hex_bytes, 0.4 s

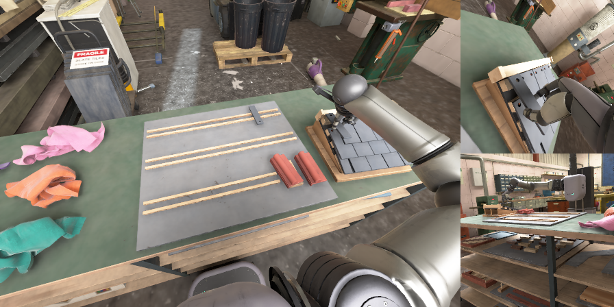R 366 415 434, 1 100 5, 91 -3 42, 13, tips 14 22 104, 13 58 105, 6 37 53, -8 36 46. Base. Head -14 53. Camera 1357, 0 80 61, 100 0 0

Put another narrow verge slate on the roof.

81A7F88A17EC835807FE4800800800800800800800800800800800800800800800800800
